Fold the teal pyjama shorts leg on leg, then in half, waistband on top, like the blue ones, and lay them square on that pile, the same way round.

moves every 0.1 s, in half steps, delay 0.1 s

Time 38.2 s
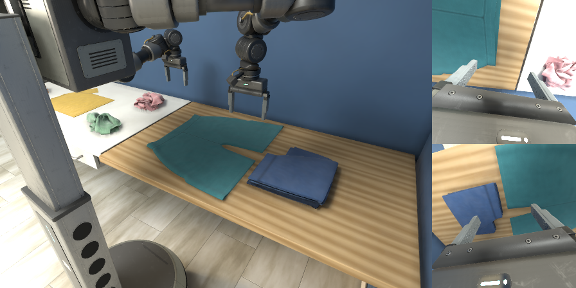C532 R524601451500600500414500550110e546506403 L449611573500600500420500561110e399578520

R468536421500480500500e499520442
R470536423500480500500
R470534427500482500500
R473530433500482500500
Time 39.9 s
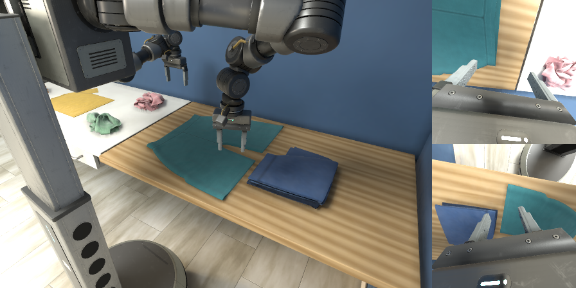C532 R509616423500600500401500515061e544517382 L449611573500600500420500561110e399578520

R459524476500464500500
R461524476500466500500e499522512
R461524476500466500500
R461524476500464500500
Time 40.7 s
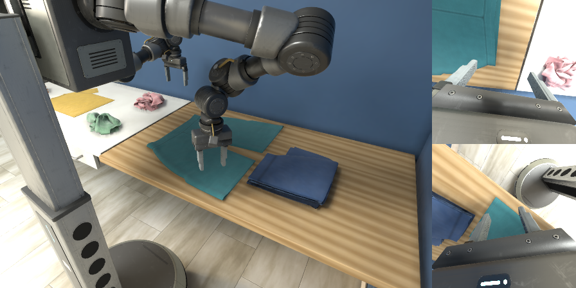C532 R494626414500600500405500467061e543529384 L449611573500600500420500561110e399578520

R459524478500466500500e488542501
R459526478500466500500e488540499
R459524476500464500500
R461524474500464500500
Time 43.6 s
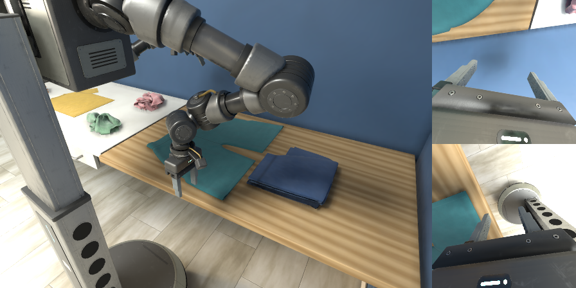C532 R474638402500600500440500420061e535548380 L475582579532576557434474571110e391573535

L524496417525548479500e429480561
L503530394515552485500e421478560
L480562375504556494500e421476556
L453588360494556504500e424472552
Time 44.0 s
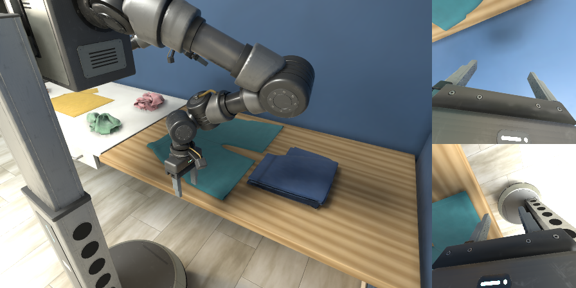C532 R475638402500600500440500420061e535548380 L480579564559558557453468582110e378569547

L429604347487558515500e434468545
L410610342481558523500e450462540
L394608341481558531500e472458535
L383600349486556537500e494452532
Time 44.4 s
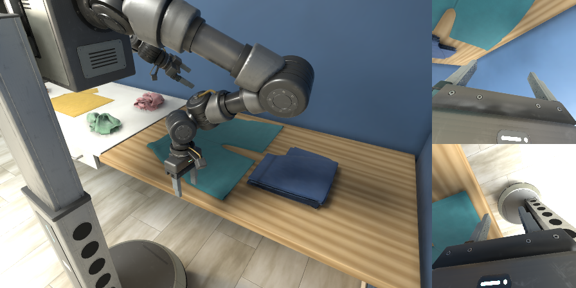C532 R474638402500600500440500420061e535548380 L468597536571565528488471595110e365563556

L371588366490554543500e515450527
L365576392496552544500e527448525
L360566419500548546500e539446520
L355556447504542546500e541446518
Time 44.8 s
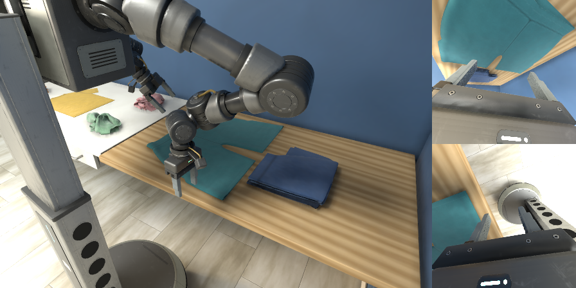C532 R474638402500600500440500420061e535548380 L444615510557582500529480594110e365555561

L355546473506538546500e537446516
L360536495510532544500e535452514
L368526510510528540500e530452509
L381516520512522535500e528458509
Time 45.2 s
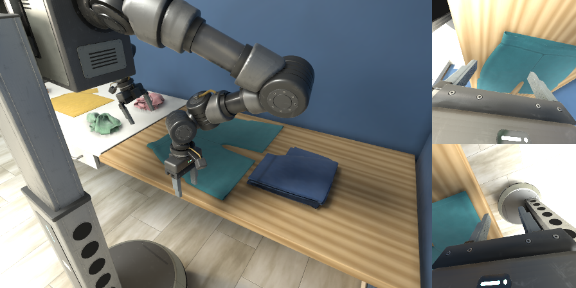C532 R474638402500600500440500420061e535548380 L417624503530595493556489582110e371545564

L397508525512518531500e524464507
L415502526509514528500e522470501
L435500523507510522500e516474503
L453498520507508516500e512484501
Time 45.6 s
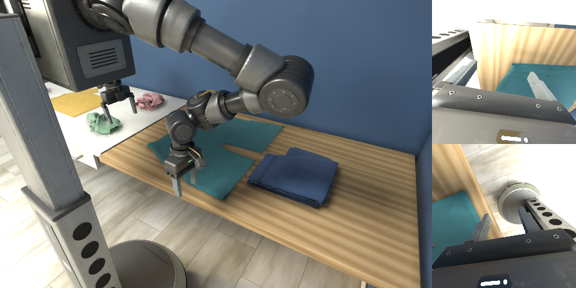C532 R474638402500600500440500420061e535548380 L395627507508600497567497574110e375539566

L473498511504504510500e510492500
L488498507e506496500
hold
hold
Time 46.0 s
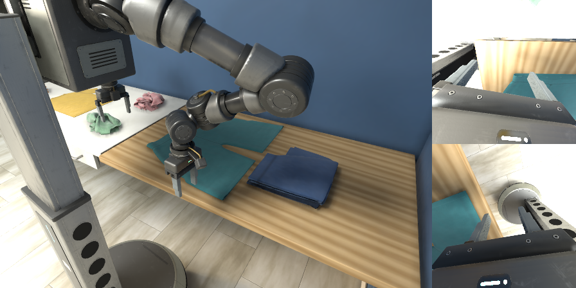C532 R474638402500600500440500420061e535548380 L389626510500600500570500572110e376536566

hold
hold
B500500496
B500500489
B500500480
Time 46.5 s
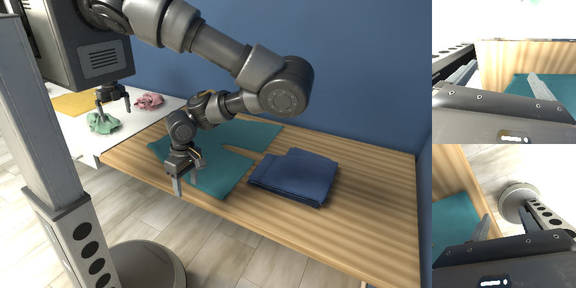C532 R474638402500600500439500420061e535548380 L389626510500600500570500572110e377536566

B500500471
R500500498 B500500462
B500500454
B500500448
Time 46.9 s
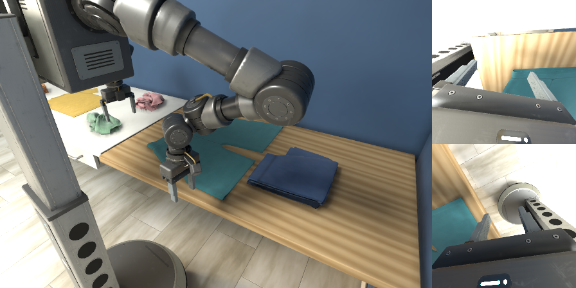C532 R472638396500600500433500425061e531548369 L396626510500600500575500566110e388536567

B500500442
L502500500 B500500436
B500500429
R500500498 L502500498500502500500 B500500425
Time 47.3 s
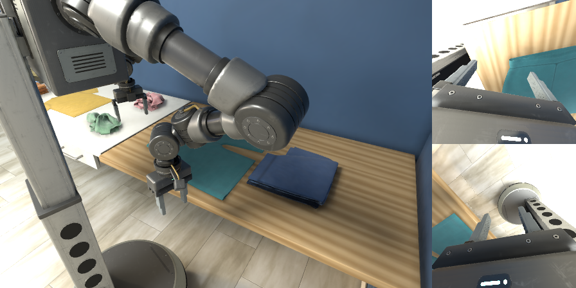C532 R466638382500600500422500438061e519548346 L410626507500600500585500552110e412536565

B500500420
B500500419
R498500500 B500500416
B500500416
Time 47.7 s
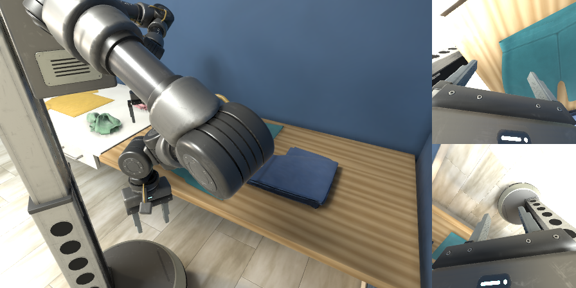C532 R453638365500600500410500457061e497548318 L428626500500600500595500531110e443536556

B500500415
B500500416
B500500419
B500500421
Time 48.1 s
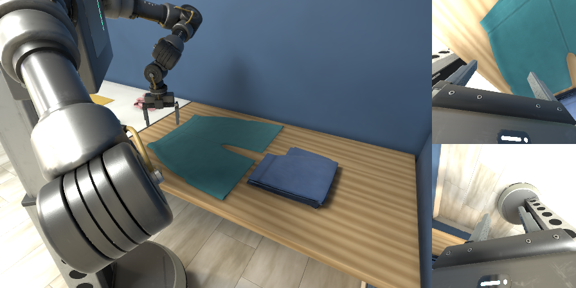C532 R436638351500600500402500481061e467548294 L445626488500600500600500506110e473536539

B500500424
B500500428
B500500435
L500500502 B500500440
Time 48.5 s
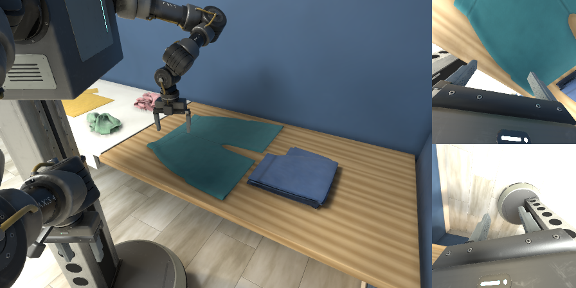C532 R418638343500600500400500503061e435548280 L457626474500600500599500484110e496536517

B500500447
B500500455
B500500462
L500500502 B500500470
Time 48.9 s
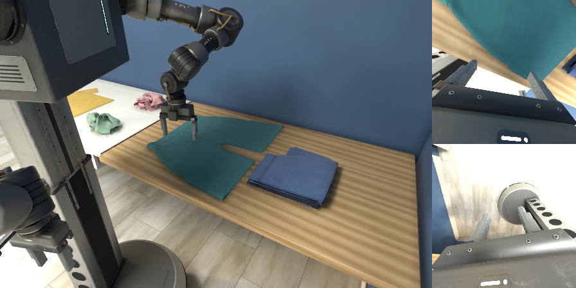C532 R404638339500600500402500520061e411548275 L464626463500600500595500468110e509536499

B500500479
R502500500 L500500502500498500500 B500500487
B502500495
R502500502 B511500500
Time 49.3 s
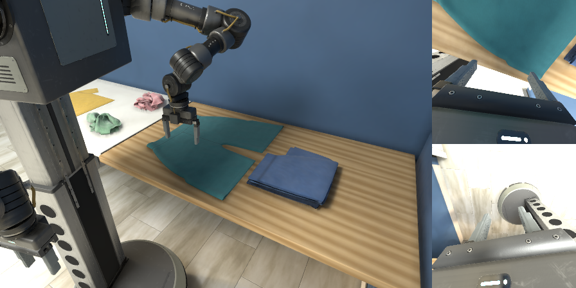C532 R398638338500600500404500526061e401548274 L466626458500600500592500462110e514536490

L500500502 B526500501
B541500500
B552500499
B556500499
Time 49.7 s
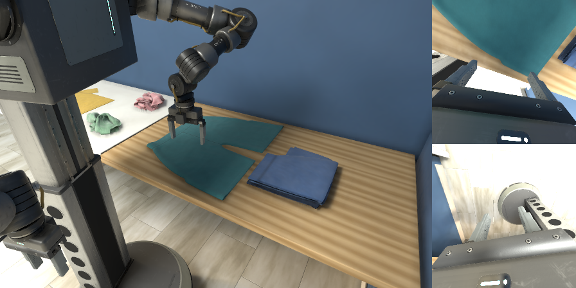C532 R406637336501600499404501526061e410549271 L474626456501600500593499462110e523536488

B553500499
B545500500
B534500500
B517500500
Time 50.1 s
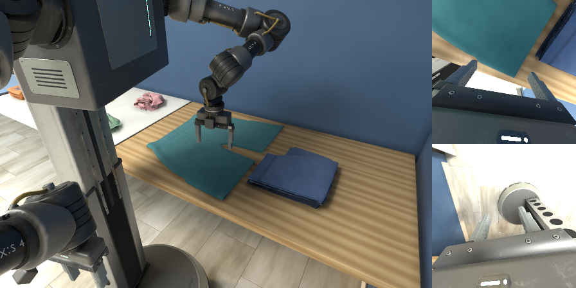C532 R430638330499600500404499527061e431549265 L498627449499600500592501462110e545536481

B505500502
B500500508
B501500516
B502500524
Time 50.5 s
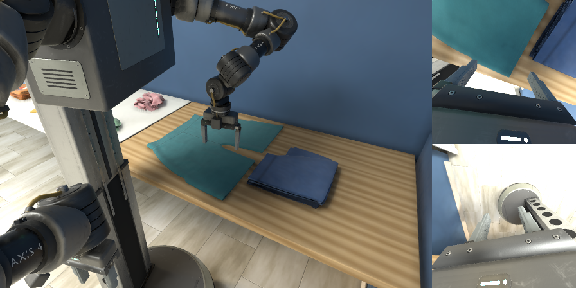C532 R434638329500600500403500526061e437549264 L501626448500600500593500463110e549536481

B503500531
R506500500 B504500539
B504500545
B505500552
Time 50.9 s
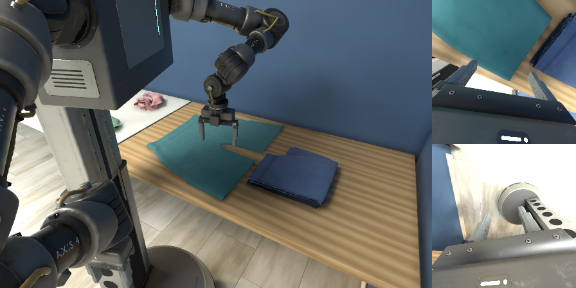C532 R443638330500600500402500517061e451549266 L500627455500600500596500471110e544536492

R498498502 L496500502 B505500557
B506500563
B507500568
L502500502 B508500573
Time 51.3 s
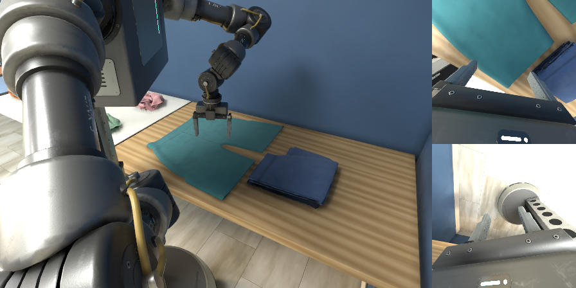C532 R459638334500600500400500501061e478549272 L494626466500600500599500487110e532536510

B507501576
R500500500 B507501580
B508501582
B509501585
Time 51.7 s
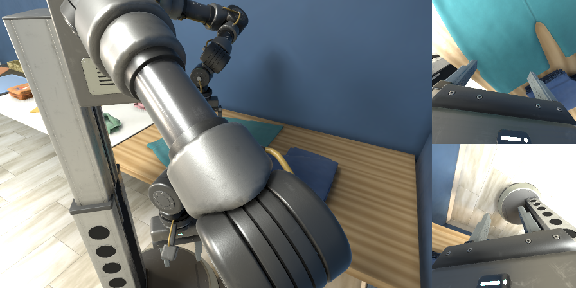C532 R480638343500600500402500479061e512549287 L485627480500600500600500509110e511536531

B509501585
B508501586
B508501586
B508501584
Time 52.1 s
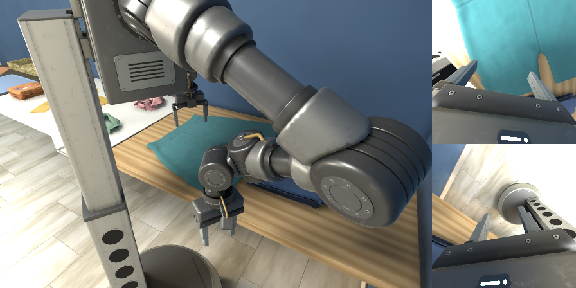C532 R501638359500600500411500455061e546548313 L470627493500600500594500534110e483536549

B508501583
B508501581
B508501578
R500500500 B508501576
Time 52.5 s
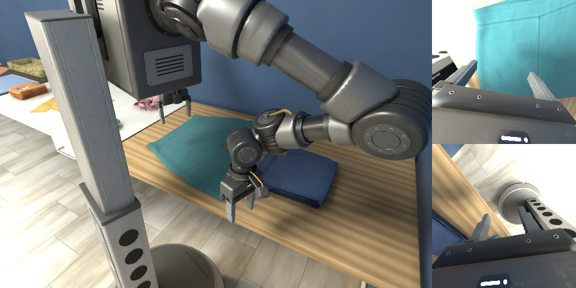C532 R516638379500600500425500434061e571548345 L453626501500600500583500556110e453536559

B507501571
B506501566
B505501561
B505501554
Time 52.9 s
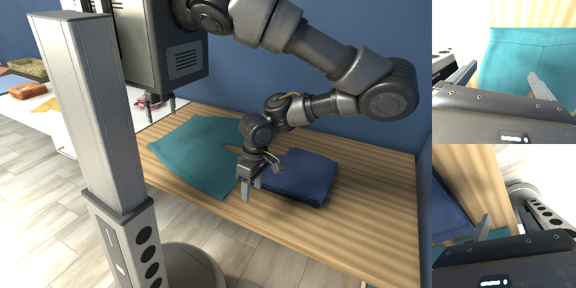C532 R525638399500600500440500420061e586548378 L438627506500600500569500572110e425536562

R500500498 B505501549
B504501542
L502500500 B503500536
B503500529
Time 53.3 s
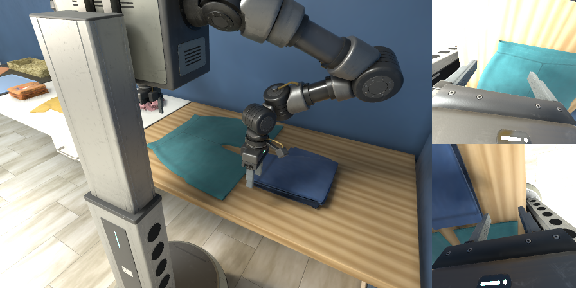C532 R528638414500600500453500412061e592548402 L427626506500600500558500582110e406536560

B502500521
R500500498 B501500514
R500500498
hold
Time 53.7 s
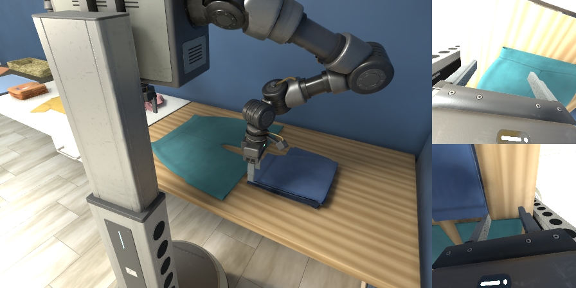C532 R529638420500600500459500409061e593549413 L422627506500600500552500585110e397536558

R500500498
hold
hold
hold
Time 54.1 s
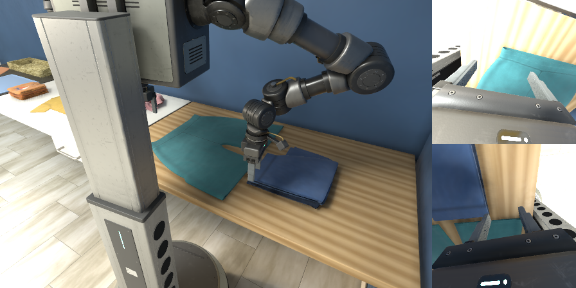C532 R529638420500600500459500409061e593548413 L422626506500600500552500586110e397536558

R480504501500502500495 L502508502500500500460
R462508504500504500500 L506518502500500500460
R450512506500506500500 L506524504500502500460
R450512508500506500500 L506526506500502500460
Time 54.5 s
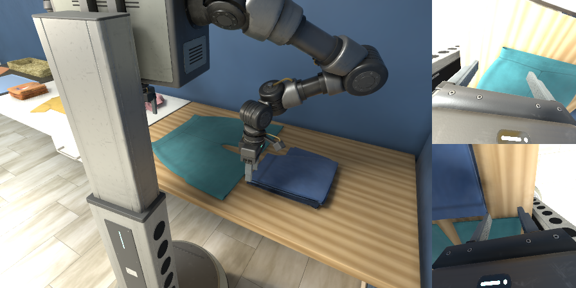C532 R526638420500600500458500409056e591552419 L422628506500600500552500586097e396537558

R452514506498506500500e416556666 L504526506500502500472
R454516504498506500500e379554690 L506528504
R452522504500508500500e339554688 L506536502
R448530506500508498500e325560647 L504548502
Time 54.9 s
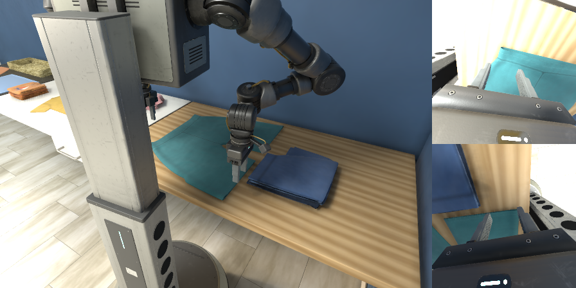C532 R516641421499600500454499411056e576563450 L423633507500600500553500585055e395541556

R440538511500510498500e352560579 L502560502
R438552509500510498500e434556497 L502576500
R444562505500508500500e507544440 L502586498
R466560502e548530414 L502580498
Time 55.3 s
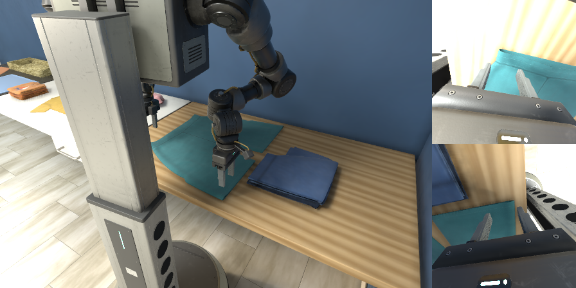C532 R505648423500600500449500414056e550574467 L424645507500600500553500585055e391549553

R482546503500504500500e552518417 L504560498500502500500
R494524504500502500500e537506442 L502534500
R496508502e519500473
hold
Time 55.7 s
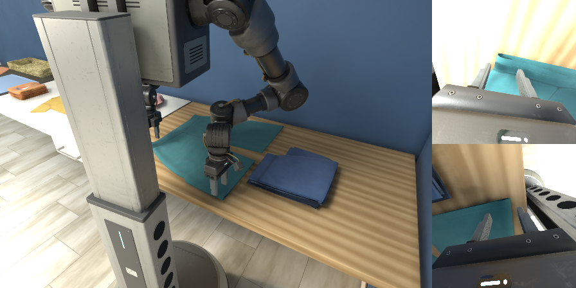C532 R500657424501600500447500416056e558579453 L425657507499600500554501584055e388557549

hold
hold
hold
hold
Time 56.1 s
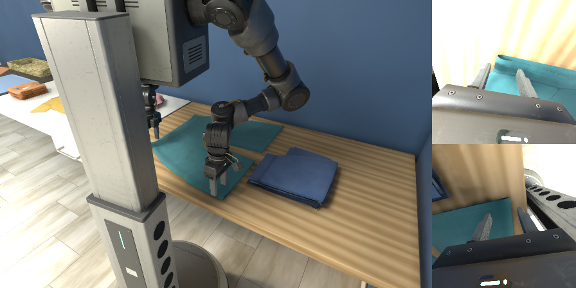C532 R500657424500600500447500415056e559579452 L424657507500600500554500584055e388557549

hold
L500498500
hold
hold
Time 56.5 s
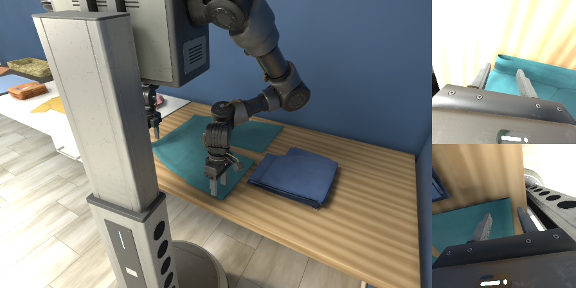C532 R500657424500600500447500415056e559578452 L424657507500600500554500584055e388557549

hold
R498510498e513500481 L500512500
R498522500e524500465 L500524500
R500530500e528500461 L500532498
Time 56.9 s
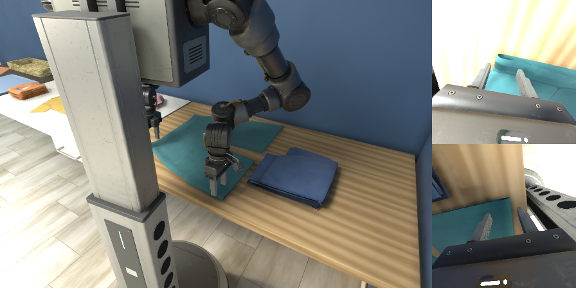C532 R500658424500600500447500415056e559578451 L425658507500600500554500584055e388557549

R502528500e523498469 L500528500
R502518500e515498481 L500518500
hold
R498500500
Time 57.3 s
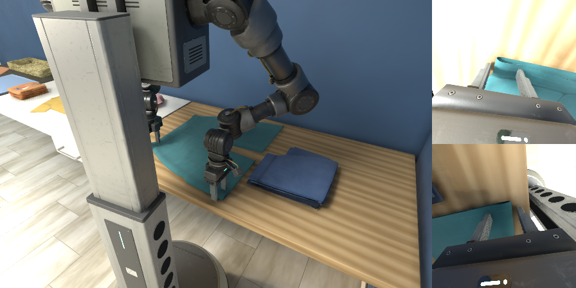C532 R500663424500600500447500415056e564578445 L425663507500600500554500584055e388560547

hold
hold
R500500500 L500500500
hold
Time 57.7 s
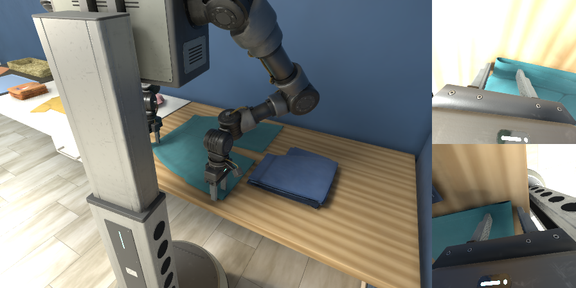C532 R500663424500600500447500415056e564578445 L424663507500600500554500584055e387560547

hold
L498502500
hold
hold
hold
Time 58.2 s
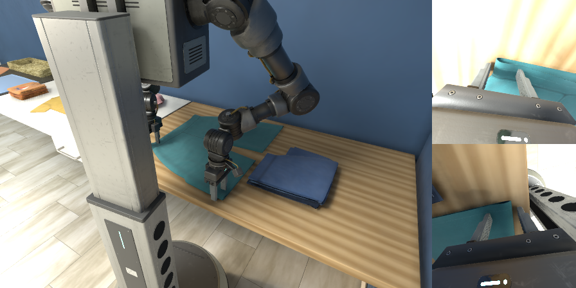C532 R500663424500600500447500415056e564578445 L424663507500600500554500584055e387561547

R500504500 L500502500
R500508500e505500486 L500506500
Re505500486 L500506500
hold
hold
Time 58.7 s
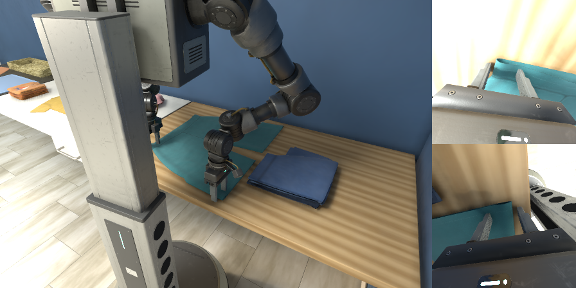C532 R500664424500600500447500415056e564578443 L424664507500600500554500584054e387561547

hold
R500502500e504502492 L500504500
R500504500e505502486
Re503502488 L500504500
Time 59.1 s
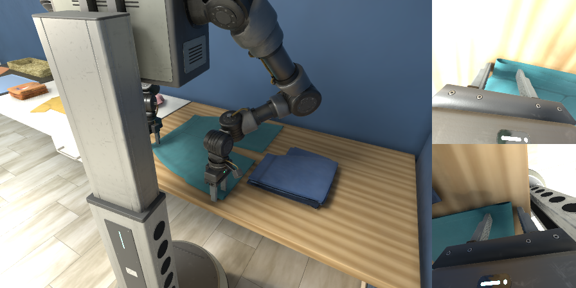C532 R500664424500600500447500415056e565579443 L424664507500600500554500584054e387561547

R500502500 L500504500
hold
hold
R502502506500500500497e506500494 L504504504500500500497
R506502510500500500496e509498488 L506502510
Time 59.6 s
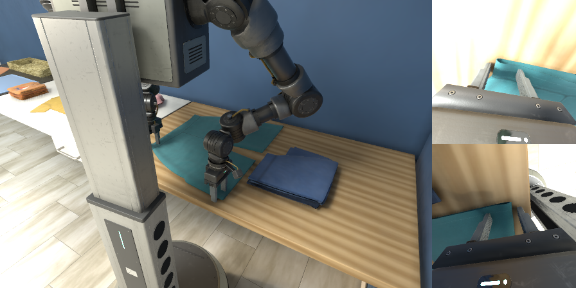C532 R500665424500600500447500415056e565579441 L424664507500600500554500584054e387561547

R509502514e511496485 L511502516
R511502516e511494487 L511502516498500500497
R511502517498500500497e510494494 L511502517
R511502516e508494500 L509502518500500500497
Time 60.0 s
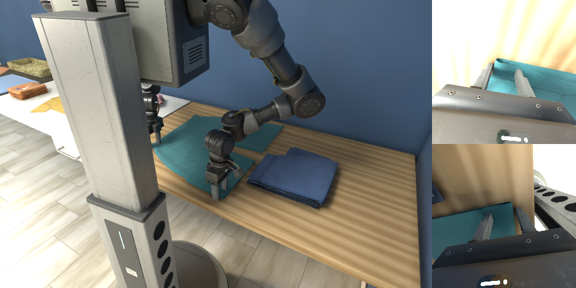C532 R501665426500600500447501415051e567578439 L426664509500600500554500584048e388560547

R509502516500500500497e506494506 L509504516
R509502514500500500500 L509502514500500500497
R506502510500500500497 L506502510
L504502506500500500497
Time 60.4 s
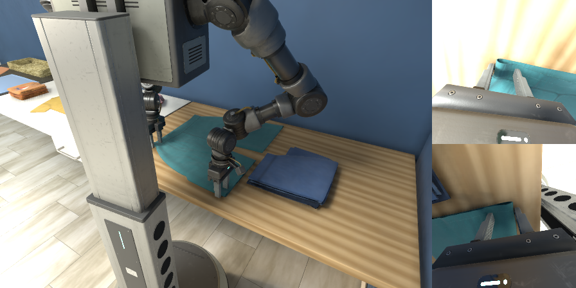C532 R502665429500600500447500415045e568577439 L427664511500600500554500584042e388560548

R502502502500500500497
L500502502500500502497
R502502500500500500497
L500504500500498500497
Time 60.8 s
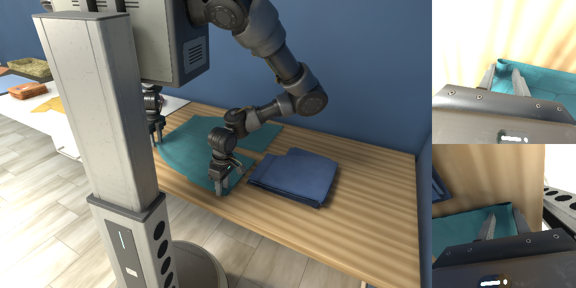C532 R503665429500600500447500415039e568577439 L428664512500600500554500584036e389559548

R502502500498500500497
L498502500500500500497
R500502502500500500497
L500504500498500502497
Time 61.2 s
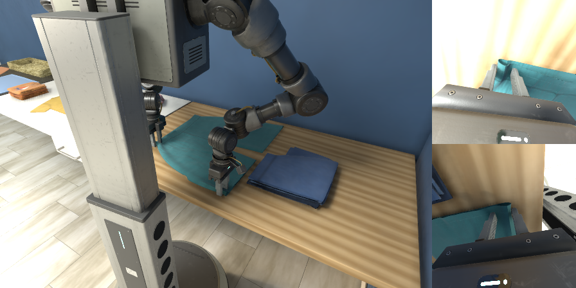C532 R503665429500600500447500415034e568577439 L428664512500600500553499585031e389560548

R500502500500500500497
L500502500500500500497
R500502500498500500497
L498504500500500500497
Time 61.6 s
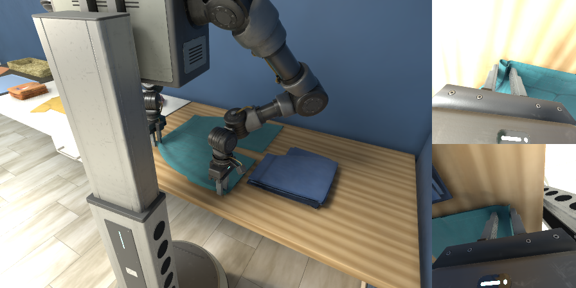C532 R503665429500600500447500415028e568577439 L428664512500600500553500585025e389559548

R502502500500500500497
L498504500498500500497
R500502500500500500497
L498502500500500500497
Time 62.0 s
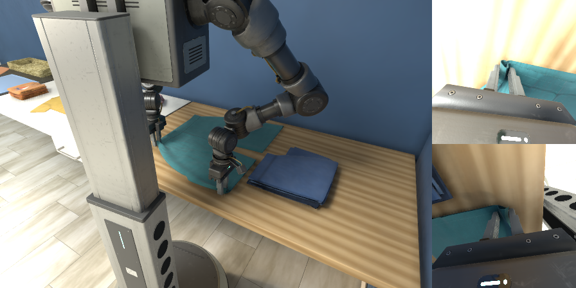C532 R503665429500600500447500415022e569577439 L428664512500600500554500584020e389559548

R500502500500500500497
L498504500500500502497
R500502498498500500497
L500504500500500502497
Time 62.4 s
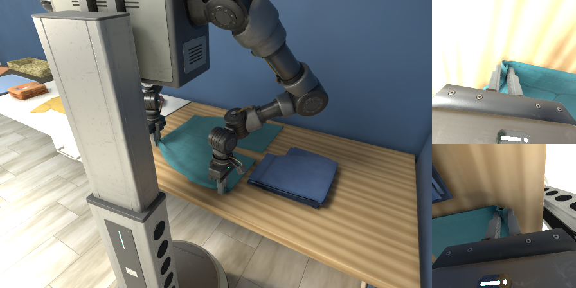C532 R503665430500600501447500415017e569577439 L428664512500600500554500584015e388559548

R500502500500500500497
L500504502500500500497
R502502500500500500497
hold
